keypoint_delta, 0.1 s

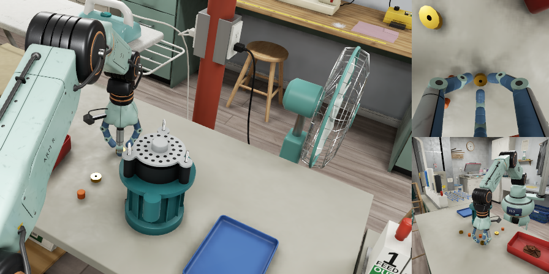R -144 707 909, 0 100 1, -11 -1 99, 32, tips 0 -25 146, 20 12 145, -20 12 146. Base. Camera 733, 8 58 81, 99 -13 0

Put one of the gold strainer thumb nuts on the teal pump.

R500509500499500506500500497t500501500i500500500m501499500 B500500500
